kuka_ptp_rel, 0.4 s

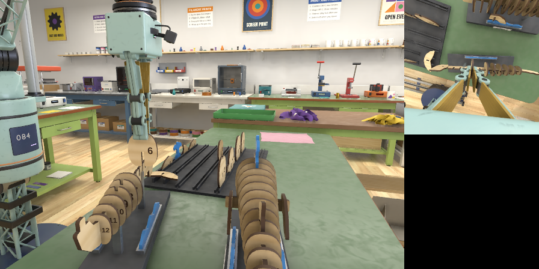R joints 20 49 80 0 52 -30, 886 -317 238, 0 1 -100, 17 -99 -1, 4. Torso joints 150. Camera 1202 -857 363, -29 93 -22, 95 30 0

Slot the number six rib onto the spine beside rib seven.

PTP_REL {A1 2.30, A2 0.51, A3 -0.52, A4 0.23, A5 -0.25, A6 -6.55}
GRIP(0.0)
